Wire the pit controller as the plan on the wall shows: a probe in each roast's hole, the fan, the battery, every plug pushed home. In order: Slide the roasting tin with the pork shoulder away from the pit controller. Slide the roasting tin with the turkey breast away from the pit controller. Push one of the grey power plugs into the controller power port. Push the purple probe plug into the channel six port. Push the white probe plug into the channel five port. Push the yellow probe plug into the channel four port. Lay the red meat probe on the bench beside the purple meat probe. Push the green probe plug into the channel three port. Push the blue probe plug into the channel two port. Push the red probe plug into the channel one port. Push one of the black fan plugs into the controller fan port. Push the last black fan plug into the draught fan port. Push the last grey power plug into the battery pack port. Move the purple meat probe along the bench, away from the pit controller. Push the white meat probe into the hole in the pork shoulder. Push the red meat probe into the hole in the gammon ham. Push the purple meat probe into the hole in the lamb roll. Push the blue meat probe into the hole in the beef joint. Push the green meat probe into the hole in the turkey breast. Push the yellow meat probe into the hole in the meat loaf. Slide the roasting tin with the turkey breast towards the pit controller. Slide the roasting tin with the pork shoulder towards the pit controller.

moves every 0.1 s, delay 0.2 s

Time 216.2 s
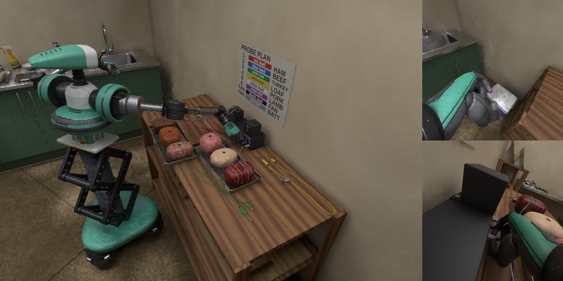C535 R543722564537593494537480409000t515536606i518557609m507545562r490543556l478541551e454654538 L329667697559581494495496400011t517472606i517434608m506456574r490460566l479461560e228651636

Rt501507497i501493497
Rt500499500i500501500
Rt500499500
Rt501498500i500502500
Rt501497500i500503500
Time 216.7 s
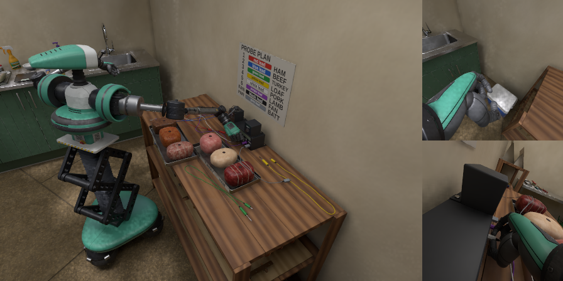C535 R543721564537593494537480409001t514535606i518557609m507545562r490543556l478541551e454654538 L329667697559581494495496400011t517472606i517434608m506456574r490460566l479461560e228651636

Rt501495500i499506500m500499502r500499501l500499501
Rt502495501i499506500m500499505r500499502l501498503
Rt502498501i499506500m500499506r500498506l501498505
Rt502501500m500500506r500499504
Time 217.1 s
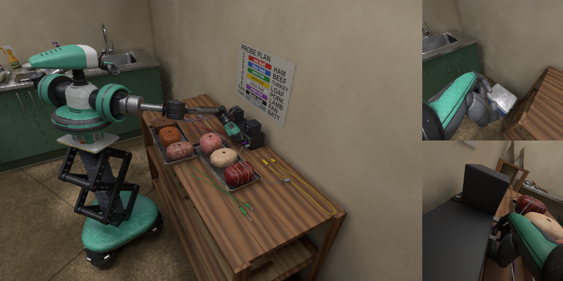C535 R543722564536593494537480409007t515531606i518560608m507545563r490543556l478541552e454654538 L330667698559581494495496400011t517472606i517434608m506456574r490460566l479461560e228651636

R499501498m500500506r500499507
R495501496m500500505r500499505l500500502
R490501494r500498503
R487501493r500500502l500500502
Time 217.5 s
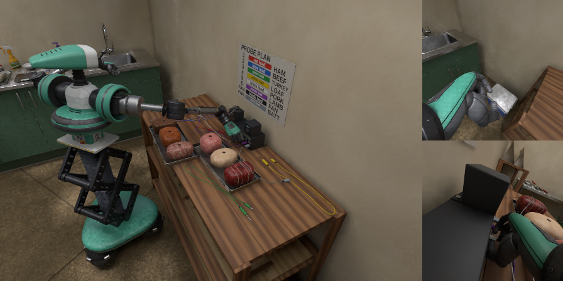C535 R543722563536593494537479409009t517531606i518565608m507544571r490541563l479539556e454654537 L330667698559581494495496400011t517472606i517434608m506456574r490460566l479461560e228651636

R487501494i500499500m499500501
R492500496i500498500l500500502
hold
Ri500498500
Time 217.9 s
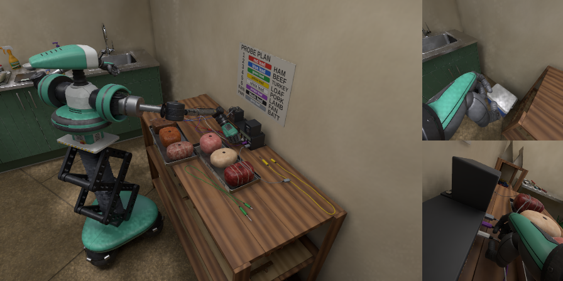C535 R538722561537593494537480409008t517531606i517565608m506544574r491540566l478539558e454652531 L330667697559581494495496400011t517472606i517434608m506456574r490460566l479461560e228651636

hold
Rt500502501i500497500
Rt501504501i501495500
Ri501494499
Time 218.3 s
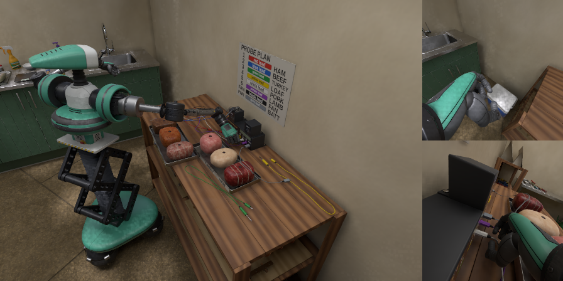C535 R538722561536593494537480409007t517531606i518563608m506544574r490541566l478539559e454652531 L330667698559581494495496400011t517472606i517434608m506456574r490460566l479461560e228651636

Rt500503500i501494500
Ri501495500
Rt500502499i501495500
Ri500495499
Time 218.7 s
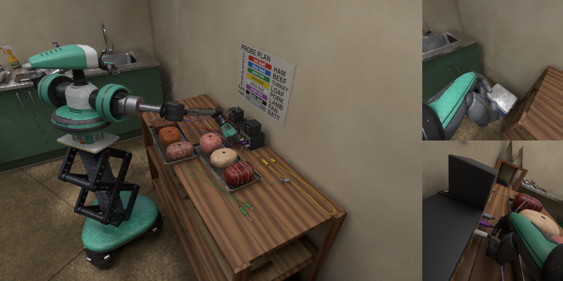C535 R538722561536593494537480409000t518535607i519557608m506544574r490541566l478539559e454652531 L330667697559581494495496400011t517472606i517434608m506456574r490460566l479461560e228651636

Rt500503500
Rt500503500i500495499
Rt500504500
Rt500505500i501495499
